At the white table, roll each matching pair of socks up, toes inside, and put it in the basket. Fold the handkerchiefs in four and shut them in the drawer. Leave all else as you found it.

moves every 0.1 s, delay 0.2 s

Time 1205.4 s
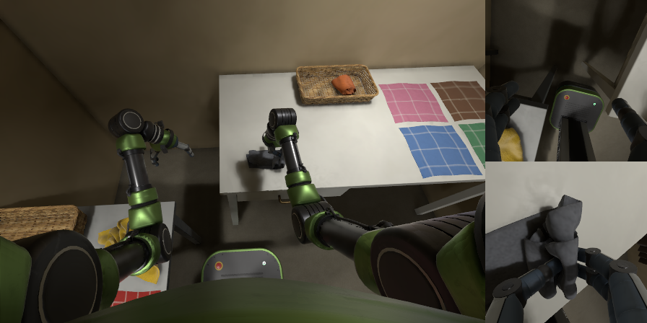C562 R546697366547588488585452478006t500489643i512513646m488513646e551646284 L436676351500600500597500522116t500567645i512434647m488434647e440649268 E497562

R486492502498491488500
R486494501498490488500
R485496501499490488500
R485500501499489489500
R486503501499489490500
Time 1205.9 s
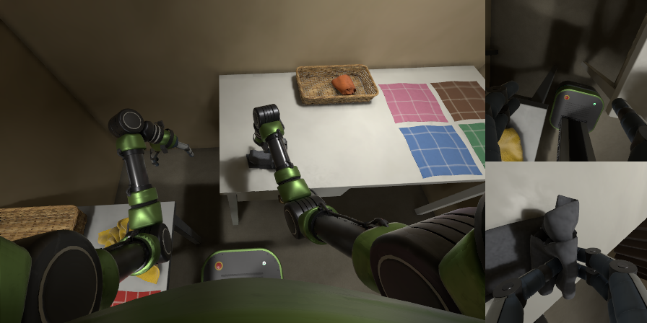C562 R541693367562578492577437490006t500489643i512513646m488512646e546644287 L436676351500600500597500522116t500567645i512434647m488434647e440649268 E497562

R487505501500489491500
R489507500500490491500
R493510500500492493500
R497511499500494494500
R502511499501496496500
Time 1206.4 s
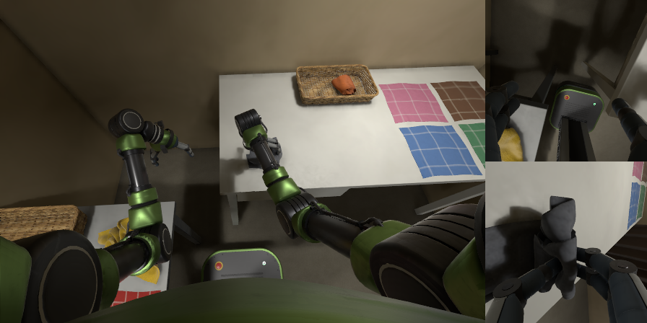C562 R535694368574567503567426502006t500489643i512513646m488512646e541643287 L436676351500600500597500522116t500567645i512434647m488434647e440649268 E497562

R506510499501497497500
R509508498
R508505498
R506502499
R504500499
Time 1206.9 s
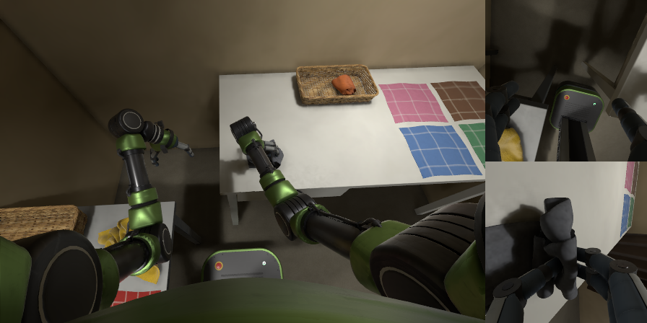C562 R536699368578562508561421506006t500489643i512513646m488512646e540643287 L437676351500600500597500522116t500567645i512434647m488434647e440649268 E497562

hold
hold
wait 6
R500499500500500502500
R499499499499501505500
R498499499499502509500m500494498
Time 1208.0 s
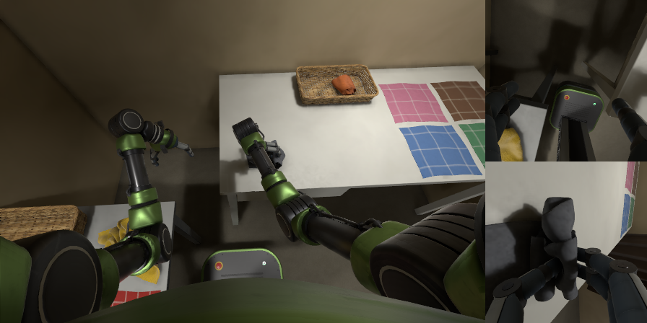C562 R537700368578562508561421506006t500489643i512513646m488512646e541644286 L436676351500600500597500522116t500567645i512434647m488434647e440649268 E497562

R497498498499502513500t500503500i500496499m500496499
R496498499499502517500t500497501i500501500m500501500
R495498498499503519500t500493502i500504501m500504501
R494498498499503520500t500492502i500506501m500506501
R492498498499502520500t500491502i500507501m500507501
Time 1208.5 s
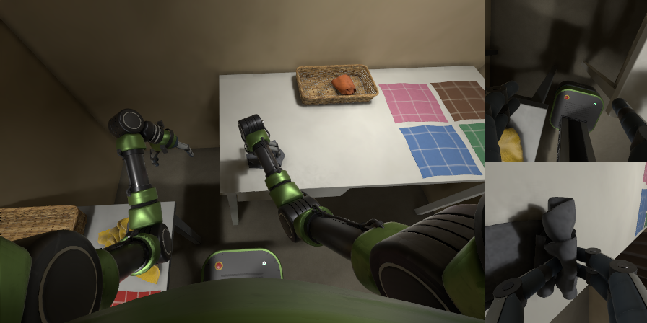C562 R536700368568573506573432506007t500488644i512513646m488513646e543645285 L437676351500600500597500522116t500567645i512434647m488434647e440649268 E497562

R491499499499501520500t500494500i500505500m500505500
R490499499498500520500t500496500i500504500m500504500
R490499499498500521500i500503500m500503500
R490499499499500521500t500497500i500503500m500504500
R490499498499500521500t500498500
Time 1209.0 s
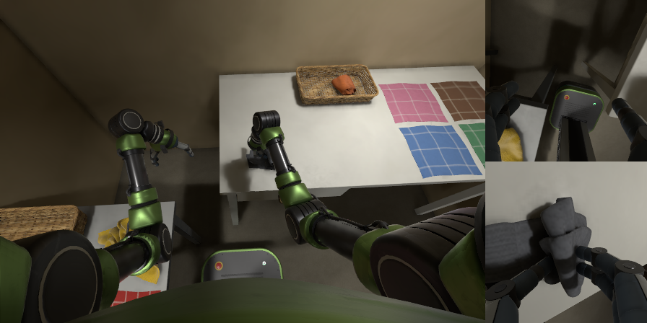C562 R531700367543590502590457505025t500478646i512520647m488520647e547646284 L436676351500600500597500522116t500567645i512434647m488434647e440649268 E497562

R490498498499500520500
R491498498499500520500t500497500i500504500m500503500
R491498499499500521500t500496500i500505500m500504500
R492498499499500521500i500504500m500503500
R494496499499501520500t500495500i500504500m500505500
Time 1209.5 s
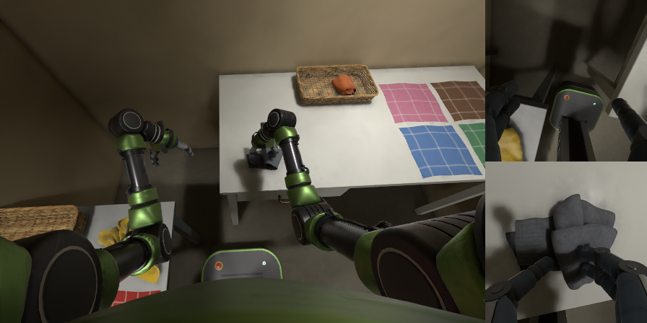C562 R526699367512599501599488505032t500475646i512524647m488524647e551647283 L436676351500600500597500522116t500567645i512434647m488434647e440649268 E497562

R495494499499501517500m500503500
R495491499500500512500t500495500i500505500m500505500
R496487499500500507500
R499485499t500495500i500505500m500505500
R501484499500500499500t500497500
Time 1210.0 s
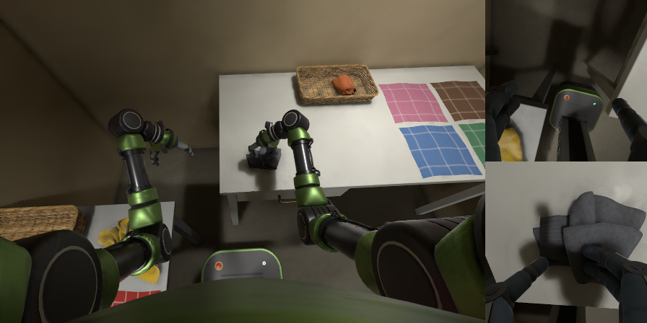C562 R522698367484599499599516505044t500469646i512530647m488530647e554647282 L436676351500600500597500522116t500567645i512434647m488434647e440649268 E497562

R504486500500500497500t500495500i500505500m500505500
R505489500500500497500t500497500
R507492501500500498500t500495500i500505500m500505500
R508495500500500498500
R509496501500500498500t500495500i500505500m500505500
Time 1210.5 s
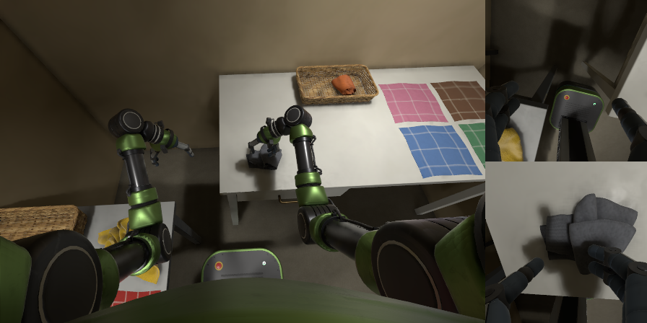C562 R522691367484599499599516505056t500463646i512536647m488536647e555647282 L436676351500600500597500522116t500567645i512434647m488434647e440649268 E497562

R509496501500500498500i500504500m500504500
R509496501500500498500
R508496500t500496500i500504500m500504500
R507497500500500498500t500495500i500505500m500505500
R506497500
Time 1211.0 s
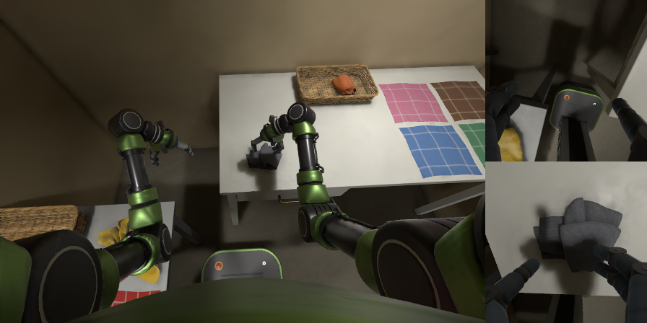C562 R526690368487599499599513505067t500457646i512541647m488542647e555646283 L436676351500600500597500522116t500567645i512434647m488434647e440649268 E497562

hold
hold
R501499499
hold
hold
hold
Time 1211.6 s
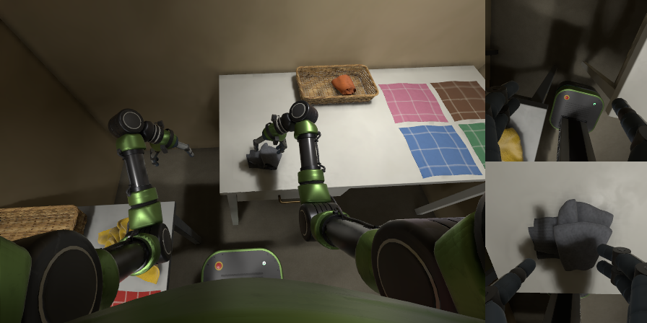C562 R528689368488599499599512505076t500453646i512546647m488546647e556646284 L436676351500600500597500522116t500567645i512434647m488434647e440649268 E497562

R501500499
R502502499
R503503499500501500500t500496500i500505500m500504500
R504505499501503499500
R505505499501504499500t500496500m500504500
R506506498500504500500t500496500i500504500m500505500
R506507498500504500500t500495500i500504500m500505500
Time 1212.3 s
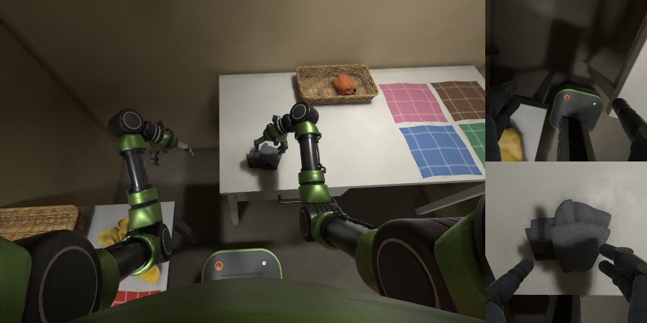C562 R530690368489599500599511503083t500450646i512550647m488549647e556646283 L436676351500600500597500522116t500567645i512434647m488434647e440649268 E497562

R506508499500504500500t500495500i500505500m500505500
R505508499500504499500
R505509499
R504512499500502500500
R503516499
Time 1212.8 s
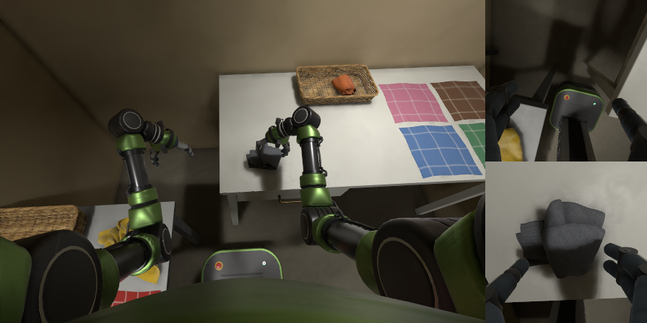C562 R532694368489599500599511497094t500444646i512555647m488555647e556647281 L436676351500600500597500522116t500567645i512434647m488434647e440649268 E497562

R502519499t500497500i500503500m500503500
R501520499501501500500
R501521499
R501518498
R501514499500500501500
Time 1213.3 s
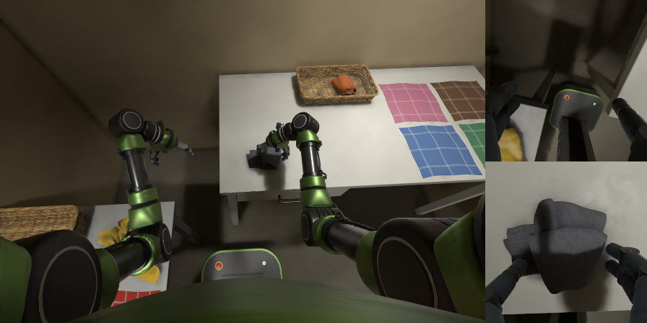C562 R533702368489599501599511495099t500441646i512558647m488557647e557647280 L436676351500600500597500522116t500567645i512434647m488434647e440649268 E497562

R500509499
hold
R500501499
hold
hold
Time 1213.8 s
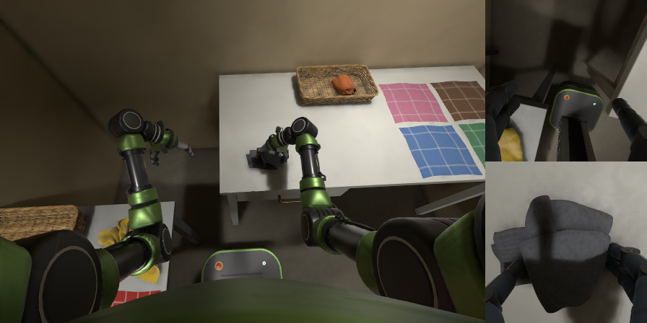C562 R533707368488599501599512495098t500442646i512557647m488557647e557648280 L436676351500600500597500522116t500567645i512434647m488434647e440649268 E497562

Rt500502500i500497500m500498500
Ri500499500m500499500
R500500499500500501500i500498500m500498500
Rt500504500i500496500m500496500
R500500499500500501500
R500500499500500501500t500508500i500492500m500492500
R500500499500500502500t500504500i500496500m500496500
Rt500504500i500492500m500492500
R500500499500500502500t500504500i500495500m500495500
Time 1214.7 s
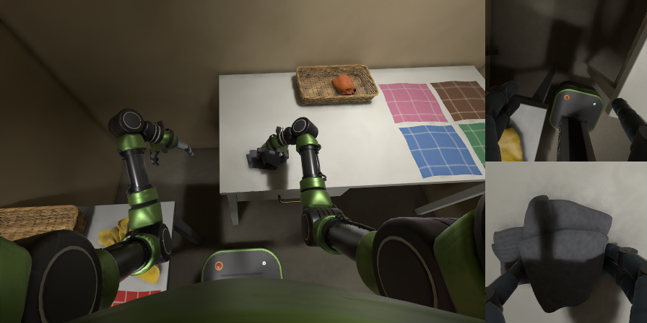C562 R533707368487599501599513495087t500448646i512553647m488552647e557647280 L436676351500600500597500522116t500567645i512434647m488434647e440649268 E497562

Rt500508500i500491500
R500500499500500502500t500504500i500495500m500495500
Rt500504500i500491500m500495500
R500500499501500502500t500504500i500495500
R500499499501500502500i500495500m500492500
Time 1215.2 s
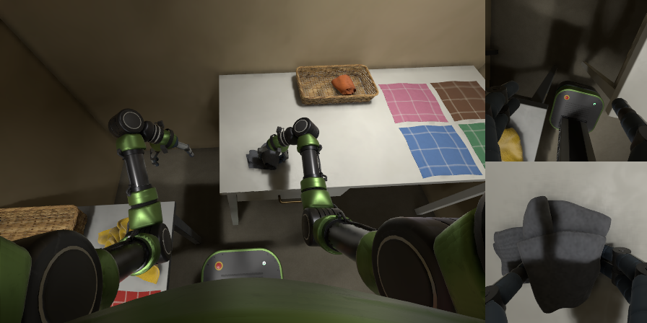C562 R533707368485599501599515495074t500455646i512545647m488546647e557647281 L436676351500600500597500522116t500567645i512434647m488434647e440649268 E497562

Rt500505500i500495500m500495500
R500499499500500502500t500505500i500495500m500492500
Rt500505500i500495500
R500499500500500502500t500505500i500495500m500495500
Rt500505500i500495500m500495500
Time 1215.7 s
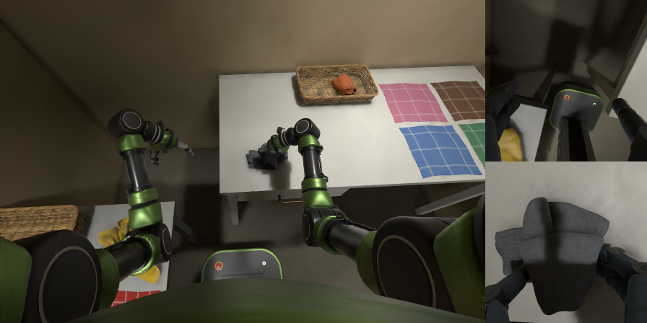C562 R533707368483598501598517495060t500461646i512538647m488538647e558648280 L436676351500600500597500522116t500567645i512434647m488434647e440649268 E497562

R500499499t500505500i500495500m500495500
R500499499500500501500t500505500i500495500m500495500
Rt500506500i500495500m500495500
R499498499t500506500i500495500m500495500
Rt500505500i500495500m500495500
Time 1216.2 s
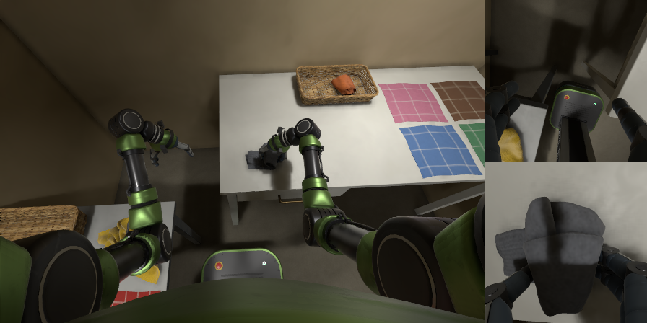C562 R533707368481598501598519495047t500467646i512532647m488531647e558647280 L436676351500600500597500522116t500567645i512434647m488434647e440649268 E497562

Rt500503499i500498500m500499500
Rt500506498i500496499m500496499
Rt500509497i500493498m500493498
Rt500509498
Ri500494499m500494499
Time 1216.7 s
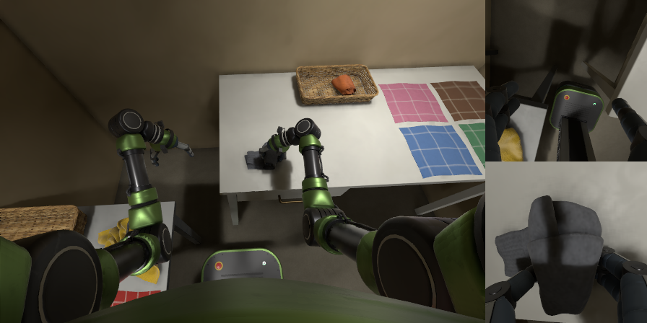C562 R533706368481598501598520495035t500475645i512527646m488526646e558647280 L436676351500600500597500522116t500567645i512434647m488434647e440649268 E497562

R500499499t500505500i500495500m500496500
R500498499500500499500t500504499m500496500
R500498499500500498500t500504499i500496500m500496500
Rt500504499i500495499m500496499
Rt500504499
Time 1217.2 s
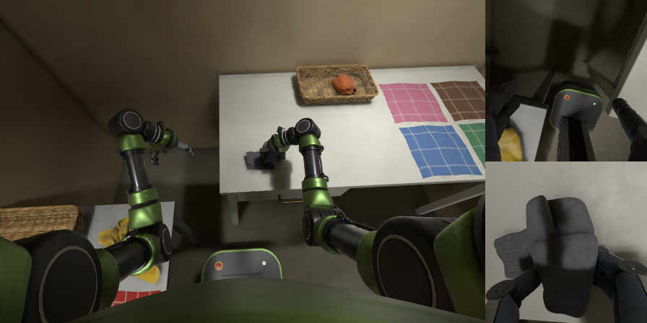C562 R533706368481598501598519495019t500483643i512520646m488519645e558648280 L436676351500600500597500522116t500567645i512434647m488434647e440649268 E497562

Ri500496499m500497499
Rt500504500m500497500
Ri500496499
Rt500504499m500497500
Rt500504499i500495500m500496500
Rt500505498i500495499m500496499
hold
Ri500495499m500496499
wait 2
Rt500505499
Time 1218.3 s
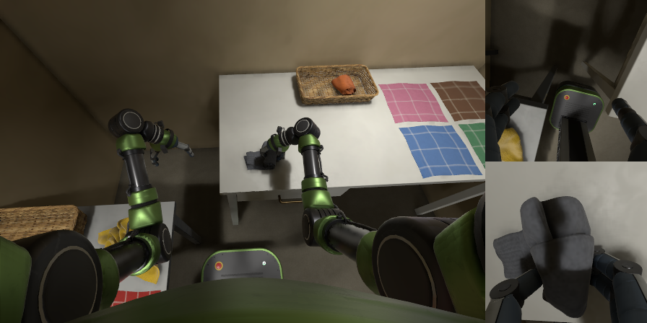C562 R533706368482598501598518495012t500486644i512517646m488514645e558648280 L436676351500600500597500522116t500567645i512434647m488434647e440649268 E497562

R499498499500500498500
R498497499500499495500
R496495499500499491500t500506498m500496499
R494492499500499487500i500495498
R493490499500499484500
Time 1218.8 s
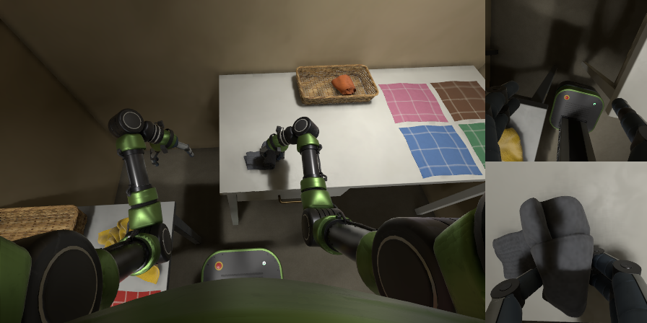C562 R532706368486599501599514495012t500486644i512516646m488514645e557648280 L436676351500600500597500522116t500567645i512434647m488434647e440649268 E497562

R492489499500498482500
R492489499499498481500
R492488499499498481500
R492488500500498481500
R492487500500498481500i500495499
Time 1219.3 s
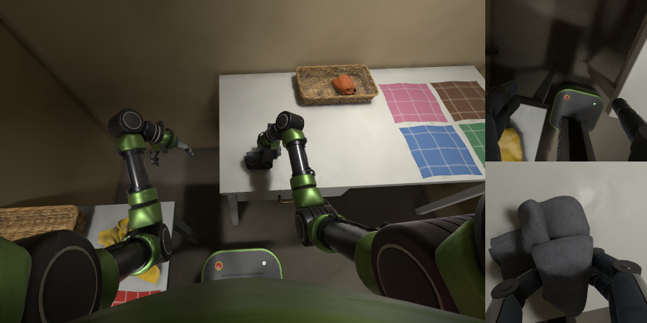C562 R530702368512599500599488498011t500486644i512516646m488514646e553647281 L436676351500600500597500522116t500567645i512434647m488434647e440649268 E497562

R491486500500499481500
R491485500500499480500
R492485501500499480500
R492484502500498481500
R492482504500498483500
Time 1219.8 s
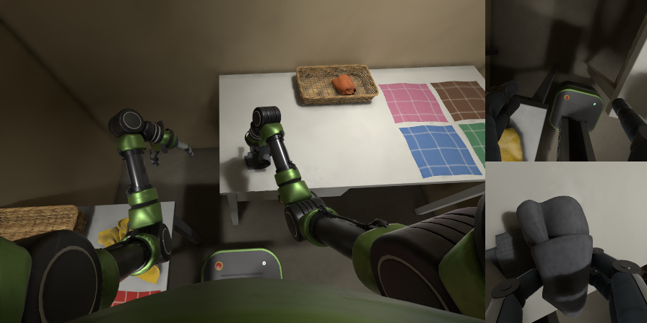C562 R527696368541591500591459500011t500487644i512516646m488514646e547645285 L436676351500600500597500522116t500567645i512434647m488434647e440649268 E497562

R491479508500498484500
R491476513500498486500
R491473517501498487500
R491472519501499489500
R491471520501499490500
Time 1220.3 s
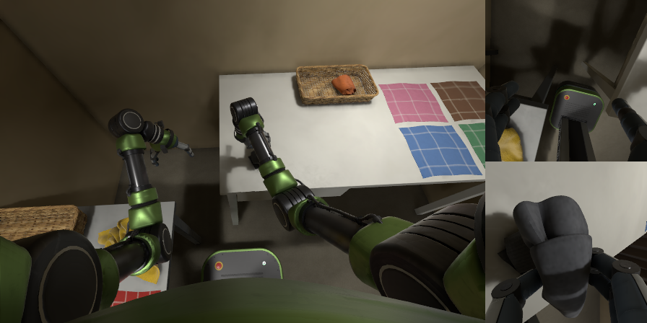C562 R523687372563578502578437502011t500487644i512516646m488514646e538641292 L436676351500600500597500522116t500567645i512434647m488434647e440649268 E497562

R491470521500499491500
R491470521500498492500
R491471521500499494500
R492471521501499496500m500495499
R493472520
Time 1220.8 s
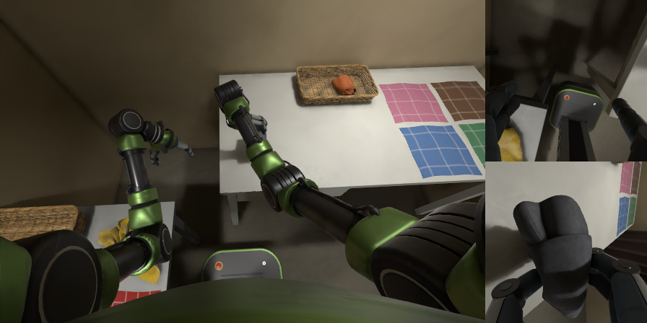C562 R519674382574567504567426503010t500487644i512516646m488514646e530632303 L437676351500600500597500522116t500567645i512434647m488434647e440649268 E497562

R494475517500500498500
R495480513i500495498m500495498
R497487509500500499500t500505498
R499493504
R500497501
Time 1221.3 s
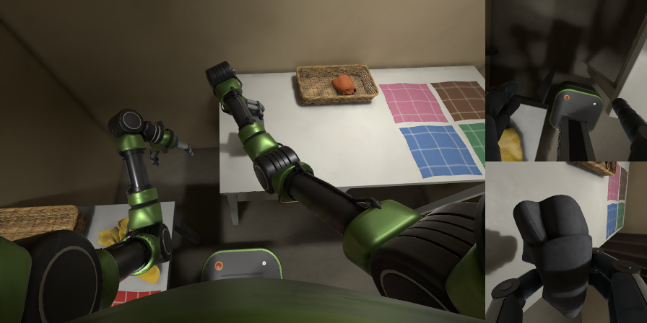C562 R516663390576564504564424503010t500487644i512516646m488514646e525622311 L437676351500600500597500522116t500567645i512434647m488434647e440649268 E497562

hold
Rt500505499
R501499499
hold
hold
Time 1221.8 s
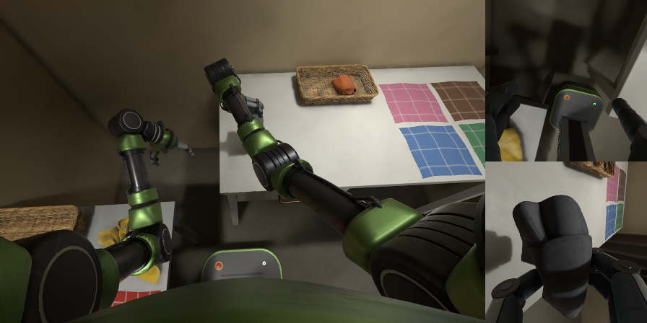C562 R516662391577564504564423503010t500487644i512515646m488514646e524621313 L437676351500600500597500522116t500567645i512434647m488434647e440649268 E497562

Ri500494498
R502499498
hold
hold
hold
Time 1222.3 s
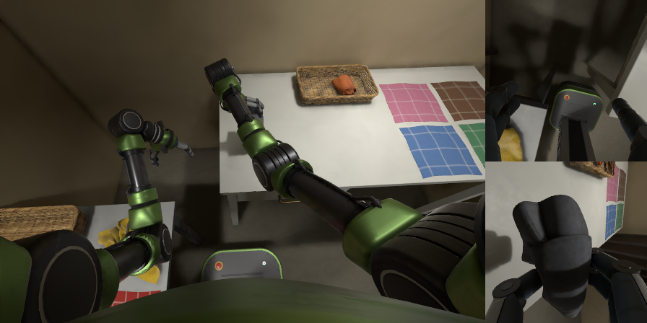C562 R516662391576564504564423503010t500487644i512515646m488514646e524621313 L437676351500600500597500522116t500567645i512434647m488434647e440649268 E497562

hold
hold
hold
hold
hold
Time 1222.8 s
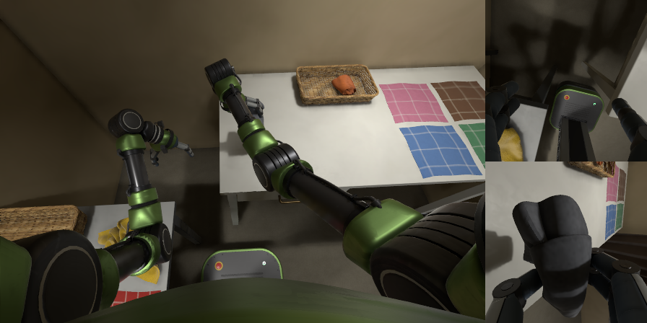C562 R516662391576564504564423503010t500487644i512515646m488514646e524621313 L437676351500600500597500522116t500567645i512434647m488434647e440649268 E497562

hold
hold
hold
B502494500
B505484500
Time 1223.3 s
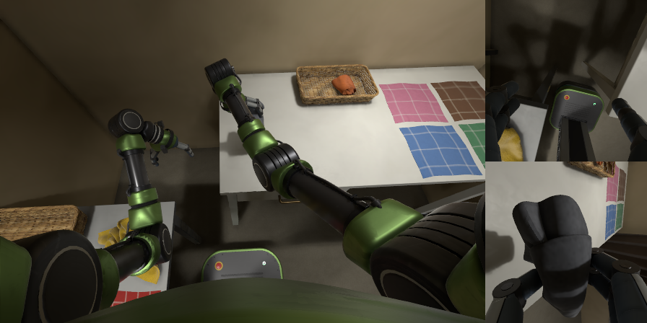C562 R516662391576564504564423503010t500487644i512515646m488514646e524621313 L437676351500600500597500522116t500567645i512434647m488434647e440649268 E497562

R503499500 B510473500
B513463500
B516454500
B519447500
B521442500
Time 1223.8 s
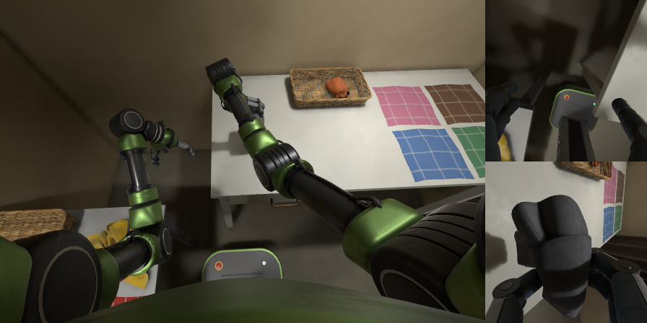C562 R517662392577564504564423503010t500487644i512515646m488514646e524621312 L438676351501600500597500522116t500567645i512434647m488434647e440649268 E497562

Rt500506498 B521439500
B521439500
B521441500
B520445500
B518450500
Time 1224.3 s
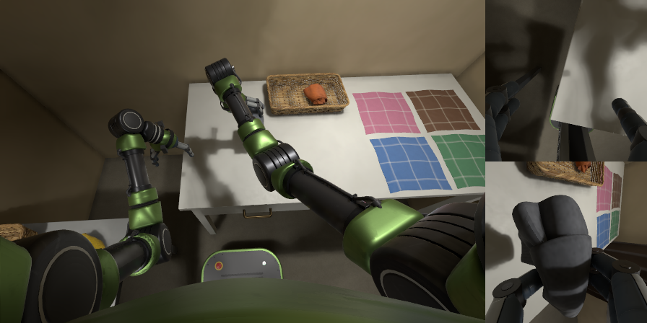C562 R516662391576564504564423503010t500488644i512515646m488514646e521621311 L436676351500600500597500522116t500567645i512434647m488434647e437649267 E497562

B515457500
B511466500
B508477500
B504488500
B504496500
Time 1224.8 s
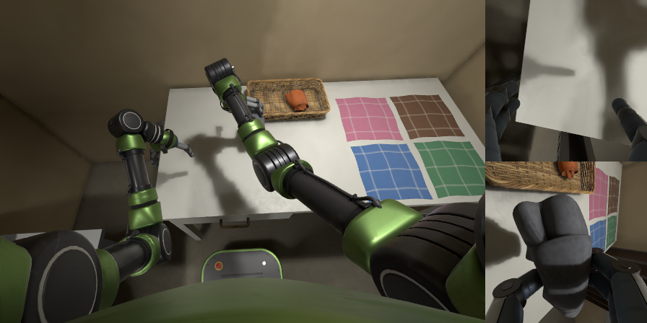C562 R515662391576565504565424503010t500488644i512515646m488514646e522621311 L436676350500600500597500523116t500567645i512434647m488434647e438649266 E497562

B509499500
B518498500
B528497500
B537495500
B544494500
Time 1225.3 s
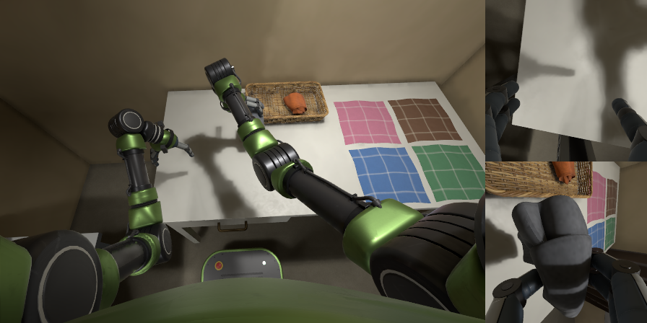C561 R516661392577564504564423503010t500488644i512515646m488514646e525621314 L437676352501600500597499523116t500567645i512434647m488434647e441649269 E497562

B548493500
B549493500
B549494500
B548494500
B545494500
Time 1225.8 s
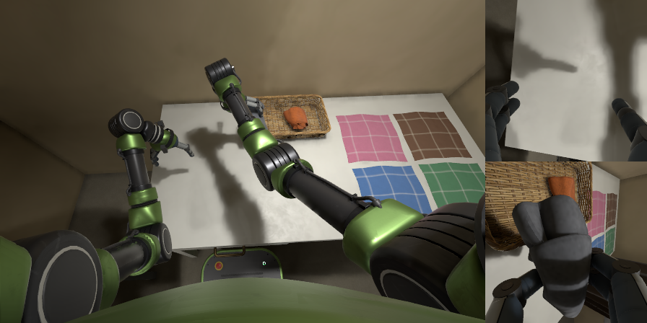C562 R516662391576564504564423503010t500488644i512515646m488514646e524620310 L436676351500600500597500522116t500567645i512434647m488434647e440649265 E497562

B540495500
B533496500
B524497500
B515498500
hold
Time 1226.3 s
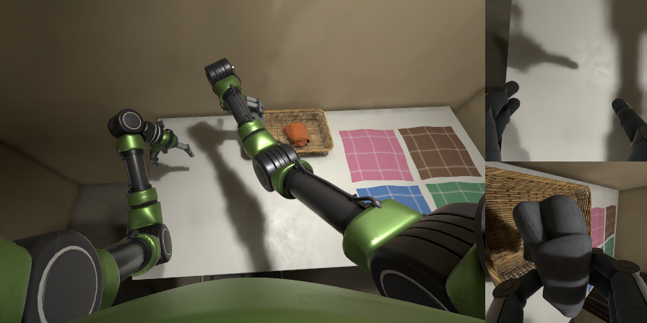C562 R516662390576564504564423503010t500488644i512515646m488514646e524621310 L436676350500600499597500522116t500567645i512434647m488434647e440649265 E497562

hold
hold
hold
hold
hold
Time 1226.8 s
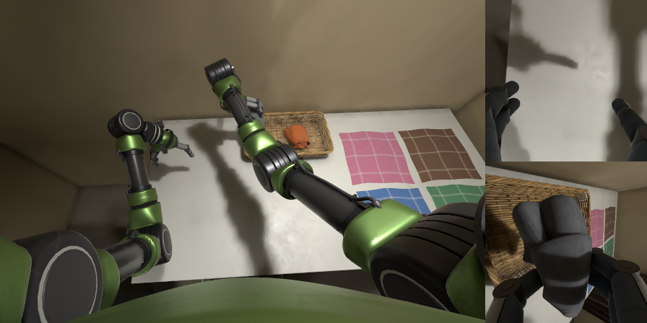C562 R516661391577564504564423503010t500488644i512515646m488514646e525621313 L437676351500600500597500523116t500567645i512434647m488434647e441649268 E497562

hold
hold
hold
hold
hold
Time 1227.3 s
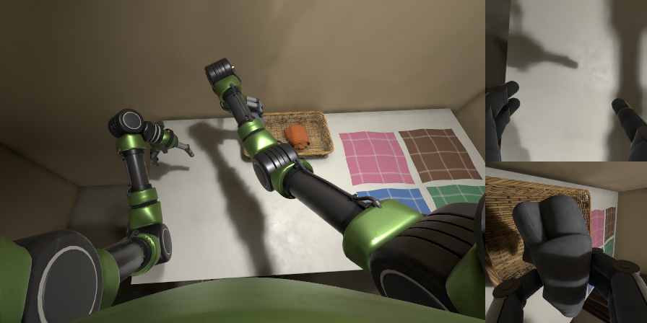C562 R516662391576564504564423503010t500488644i512515646m488514646e524621312 L437676351500600500597500522116t500567645i512434647m488434647e440649268 E497562

hold
hold
hold
hold
hold
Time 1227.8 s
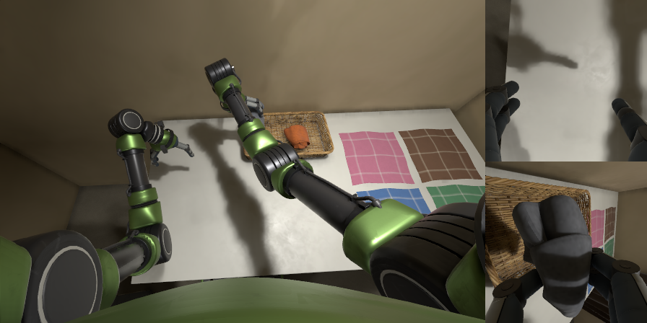C562 R516662391576564504564423503010t500488644i512515646m488514646e524621313 L437676351500600500597500522116t500567645i512434647m488434647e440649268 E497562

hold
hold
R501500499
R502502499
R503506499
R504511498
